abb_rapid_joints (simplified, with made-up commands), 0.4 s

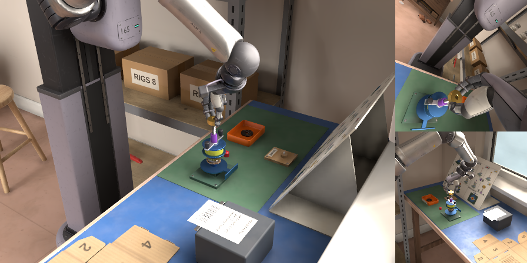R joints 123 9 18 82 3 -73 -142, 447 -80 162, 0 0 -100, -85 52 0, 23, tips 13 22 105, 20 58 106, 5 58 105, -9 36 47. Torso joints 743. Base. Camera 931 -831 652, -50 70 -51, 82 57 -1
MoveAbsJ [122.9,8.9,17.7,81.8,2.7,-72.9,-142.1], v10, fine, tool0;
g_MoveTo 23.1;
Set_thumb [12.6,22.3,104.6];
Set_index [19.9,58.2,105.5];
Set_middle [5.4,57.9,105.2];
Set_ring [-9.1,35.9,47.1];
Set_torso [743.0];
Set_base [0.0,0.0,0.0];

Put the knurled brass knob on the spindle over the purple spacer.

MoveAbsJ [120.4,8.7,17.7,80.8,2.3,-71.5,-142.7], v40, fine, tool0;
g_MoveTo 8.6;
Set_thumb [13.7,34.0,101.7];
Set_index [18.9,52.3,104.3];
Set_middle [5.3,52.0,103.2];
